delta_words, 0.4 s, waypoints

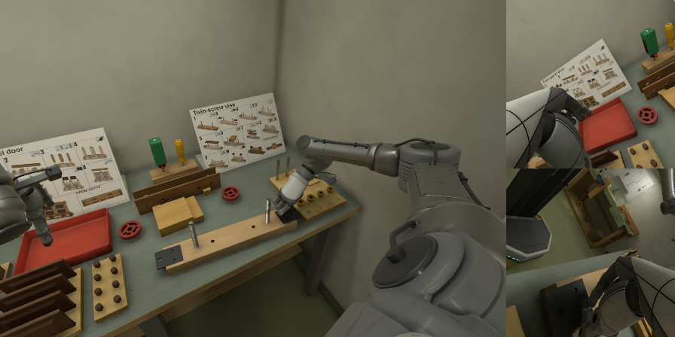R 105 666 599, -33 94 13, -57 -8 -82, 0, tips 18 39 122, 19 62 124, 7 48 74, -11 45 66. L -443 416 346, 0 100 0, 63 0 -78, 104, tips 9 10 133, 25 -112 135, 7 -113 135, -11 -113 131. Base. Head -39 38. Camera 1521, 0 62 78, 100 0 0

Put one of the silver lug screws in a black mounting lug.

R left 15 up 157 near 7 cw 3 tipleft 1t501504499i501496498m500500500r500500500 L right 0 tipaway 0 B500500500 E500500
